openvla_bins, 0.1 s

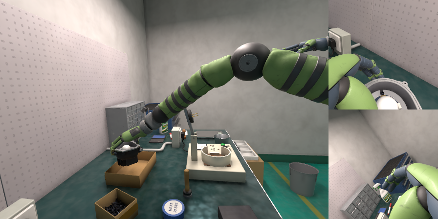R 573 -259 728, -92 39 8, -2 -25 97, 118, tips 15 -28 141, 23 110 144, 6 110 144. L -184 184 742, -35 70 62, 78 -15 61, 104, tips 15 23 142, 23 -97 144, 6 -96 144. Camera 434, -6 -99 -16

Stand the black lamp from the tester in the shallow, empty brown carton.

128 128 128 128 128 128 255 128 128 128 128 128 128 128 128 128 128 139 130 129 128 128 192 128 128 128 128 128 128 128 128 128
